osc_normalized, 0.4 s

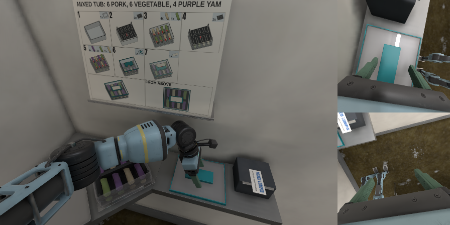R 328 -362 1023, 0 0 -100, 0 -100 0, 110. L 549 -10 842, -2 -38 -93, -100 3 1, 84. Base. Head 14 35. Camera 171 21 1386, 80 20 -57, 24 -97 0

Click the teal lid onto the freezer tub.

[0.000, 0.000, 0.000, 0.000, 0.000, 0.000, -1.00, 0.067, 0.001, -0.064, 0.000, 0.000, 0.000, -0.52, 0.000, 0.000, 0.000, 0.000, 0.000]
